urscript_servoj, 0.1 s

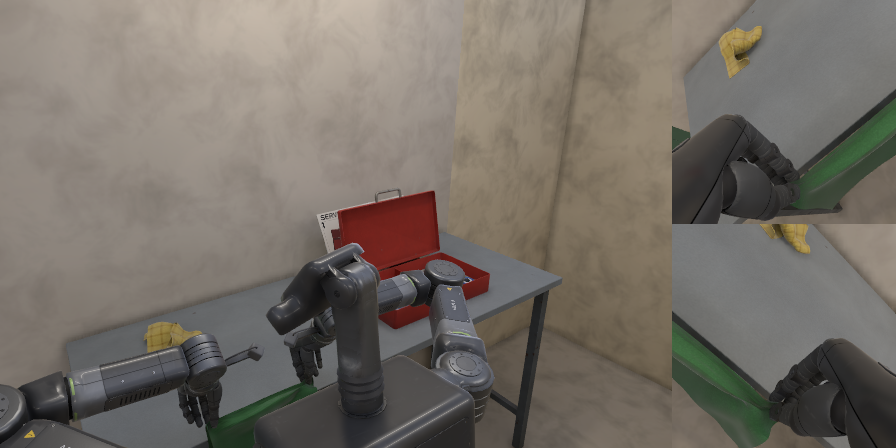R joints 105 43 -85 134 69 -90 84, 391 -101 88, -10 -1 -99, 99 13 -10, 0, tips 14 42 125, 21 54 126, 4 52 126, -13 47 122, -28 49 109. L joints 119 47 -101 136 73 -79 86, 390 123 88, -10 0 -100, -99 11 10, 0, tips 15 -38 125, 21 -51 126, 5 -49 125, -12 -47 122, -28 -49 109. Torso joints 205. Base. Camera -381 319 782, 79 -52 -34, -55 -83 -1
servoj([1.8240, 0.7462, -1.4825, 2.3453, 1.2105, -1.5674, 1.4629]) # right
rq_move(255) # right
set_thumb([0.014, 0.042, 0.125]) # right
set_index([0.021, 0.054, 0.126]) # right
set_middle([0.004, 0.052, 0.126]) # right
set_ring([-0.013, 0.047, 0.122]) # right
set_little([-0.028, 0.049, 0.109]) # right
servoj([2.0830, 0.8188, -1.7578, 2.3752, 1.2684, -1.3772, 1.5009]) # left
rq_move(255) # left
set_thumb([0.015, -0.038, 0.125]) # left
set_index([0.021, -0.051, 0.126]) # left
set_middle([0.005, -0.049, 0.125]) # left
set_ring([-0.012, -0.047, 0.122]) # left
set_little([-0.028, -0.049, 0.109]) # left
set_torso([0.205])
set_base([0.000, 0.000, 0.0000])

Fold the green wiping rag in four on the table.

servoj([1.7708, 0.7488, -1.5197, 2.3326, 1.1536, -1.5351, 1.4581]) # right
set_thumb([0.017, 0.067, 0.115]) # right
set_index([0.020, 0.039, 0.120]) # right
set_middle([0.005, 0.044, 0.122]) # right
set_ring([-0.013, 0.048, 0.122]) # right
servoj([2.0473, 0.8076, -1.8163, 2.3616, 1.2118, -1.3380, 1.5137]) # left
set_thumb([0.018, -0.063, 0.115]) # left
set_index([0.019, -0.035, 0.119]) # left
set_middle([0.005, -0.042, 0.122]) # left
set_little([-0.028, -0.050, 0.109]) # left
set_torso([0.202])
set_base([0.000, 0.000, -0.0001])
